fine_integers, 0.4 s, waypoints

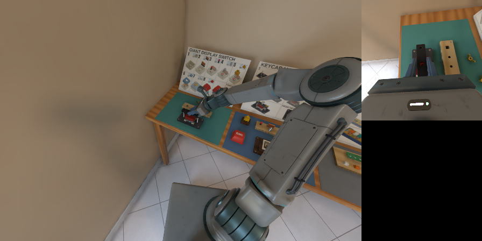R 543 170 82, 23 64 -73, 94 -35 -1, 25. Base. Camera 0 160 634, 64 8 -76, 13 -99 0
54349,16962,8193,-21286,-14692,-8301,2547,0,0,0

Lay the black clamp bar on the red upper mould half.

54439,16912,7066,-21279,-14694,-8298,24,-10,0,1
